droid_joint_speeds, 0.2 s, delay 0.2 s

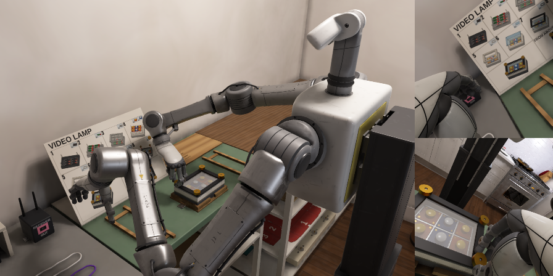R joints 79 9 -88 40 -55 92 55, 558 93 76, -2 1 -100, -97 24 2, 15, tips 16 35 134, 26 67 135, 6 65 135, -11 47 60. L joints 9 46 6 128 42 -93 25, 541 439 162, 0 -1 -100, -100 0 0, 104, tips 7 24 126, 25 -126 126, 7 -126 127, -11 -127 123. Torso joints 796. Base. Camera -246 914 830, 56 -70 -45, -78 -63 1

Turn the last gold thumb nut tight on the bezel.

[-0.07, 0.18, 0.08, 0.28, 0.02, -0.31, 0.43, 0.99, 0.000, -0.001, 0.000, 0.000, 0.000, 0.000, 0.000, 0.000, 0.000, 0.000, 0.000, 0.000, 0.00, 0.00, 0.00, 0.01, 0.00, -0.01, 0.01, 0.00, 0.000, 0.000, 0.000, 0.000, 0.000, 0.000, 0.000, 0.000, 0.000, 0.000, 0.000, 0.000, 0.000, 0.000, 0.000, 0.00]
